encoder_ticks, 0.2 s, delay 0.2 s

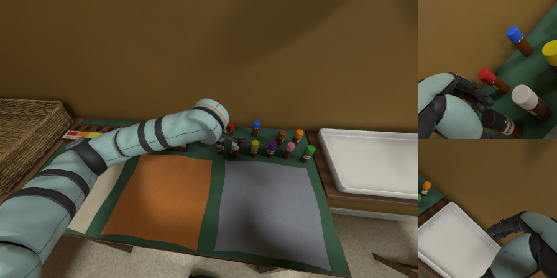R joints -4 96 53 125 -120 102 -173, 422 -369 257, 0 0 -100, 100 0 0, 81, tips 13 -10 103, 18 89 104, 3 90 105. L joints 73 40 -50 113 76 -119 111, 550 67 59, 1 0 -100, -100 1 -1, 42, tips 13 -12 105, 18 -66 105, 4 -67 105. Torso joints 142. Base. Head 12 34. Camera 217 16 466, 63 17 -76, 19 -98 -5
1997,3144,2654,3467,684,3206,85,81,13,-10,103,18,89,104,3,90,105,2874,2502,1478,3328,2910,700,3312,42,13,-12,105,18,-66,105,4,-67,105,142,0,0,2048,2180,2439

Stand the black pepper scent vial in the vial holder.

1997,3144,2654,3467,684,3206,85,81,13,-10,103,18,89,104,3,90,105,2874,2502,1478,3328,2910,700,3312,30,13,-18,104,18,-60,105,4,-61,105,142,0,0,2048,2180,2439
